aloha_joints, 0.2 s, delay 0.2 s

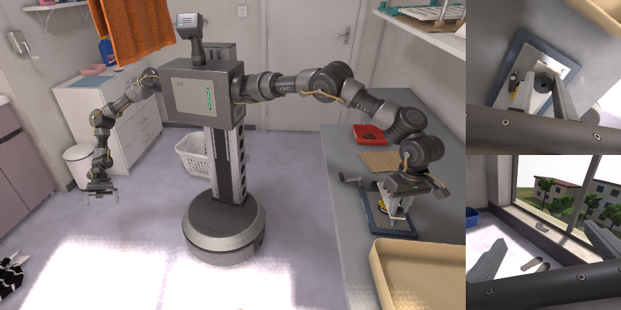R joints 35 56 -87 80 30 35 -142, 538 -303 707, 60 80 -7, 74 -53 41, 110. L joints -51 127 -46 50 26 60 -12, 372 829 906, 0 0 -100, 52 -86 0, 26. Torso joints 632. Base. Camera 1077 644 1514, -74 -37 -56, -41 91 -7
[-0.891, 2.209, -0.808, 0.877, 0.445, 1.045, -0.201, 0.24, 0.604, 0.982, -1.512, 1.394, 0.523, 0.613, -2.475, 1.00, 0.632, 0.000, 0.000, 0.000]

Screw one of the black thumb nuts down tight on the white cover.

[-1.022, 2.166, -0.908, 0.690, 0.902, 1.024, -0.791, 0.00, 0.604, 0.982, -1.512, 1.394, 0.523, 0.613, -2.475, 1.00, 0.632, 0.000, 0.000, 0.000]
